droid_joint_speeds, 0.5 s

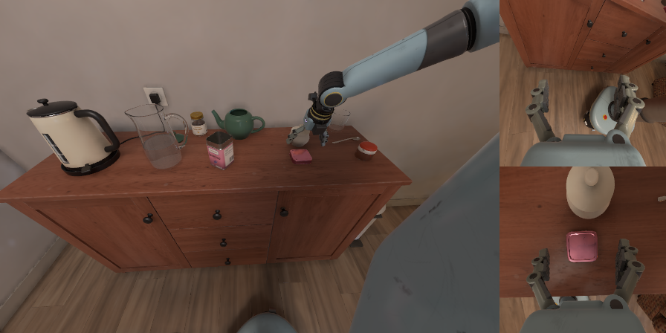R joints -37 81 102 46 -47 -103, 332 -604 876, 27 -27 -93, -71 -70 0, 104. L joints 10 31 62 90 -75 106, 461 335 818, 33 -76 -56, -76 -57 33, 104. Torso joints 534. Camera 128 -63 1221, 50 -56 -66, -75 -67 0

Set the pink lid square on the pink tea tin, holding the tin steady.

[0.37, -0.56, -0.16, -0.20, -0.27, -0.46, 0.00, 0.01, 0.00, -0.01, 0.00, 0.00, 0.00, 0.00, 0.000]
